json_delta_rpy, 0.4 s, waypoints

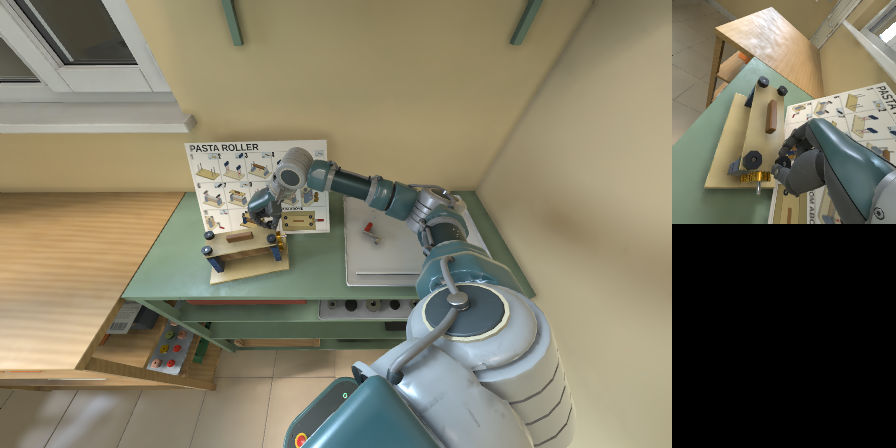R 552 -162 121, -2 -1 -100, 75 67 -2, 3, tips 18 35 123, 18 62 122, 6 44 66, -10 40 59, -21 39 53. Base. Head -39 50. Camera 110 -52 620, 50 -40 -77, -63 -78 0

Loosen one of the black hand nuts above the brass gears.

{"arm": {"position": {"x": 4.6, "y": -1.0, "z": 1.4}, "rotation": {"roll": 0.3, "pitch": -0.3, "yaw": 15.4}, "grip": 0.00, "thumb": {"thumb_x": 2.8, "thumb_y": 39.6, "thumb_z": -23.0}, "index": {"index_x": 2.7, "index_y": -29.5, "index_z": -14.1}, "middle": {"middle_x": 0.0, "middle_y": 0.5, "middle_z": -2.0}, "ring": {"ring_x": 0.0, "ring_y": 1.1, "ring_z": -2.2}, "little": {"little_x": 0.1, "little_y": 0.9, "little_z": -1.0}}, "base": {"forward": 0.2, "left": -0.2, "turn_left": 0.0}}
